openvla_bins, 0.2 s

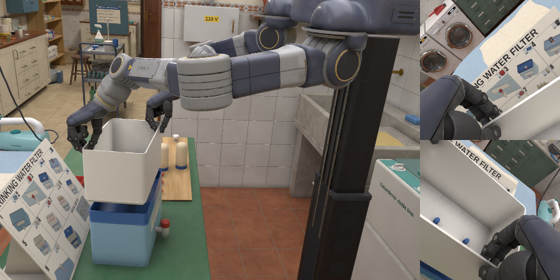R -154 -35 1142, -5 93 37, -100 -6 1, 0, tips 15 41 124, 23 53 125, 6 53 125, -10 43 56, -22 42 51. L -316 19 966, -6 93 36, 100 7 -1, 0, tips 15 -41 124, 24 -53 125, 6 -53 125, -10 -43 56, -22 -42 51. Base. Camera 740, 6 -93 -37

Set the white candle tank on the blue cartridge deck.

127 133 134 128 128 128 0 128 128 128 128 128 128 128 128 128 128 128 128 128 128 128 128 133 133 128 128 128 0 128 128 128 128 128 128 128 128 128 128 128 128 128 128 128 128 128 128
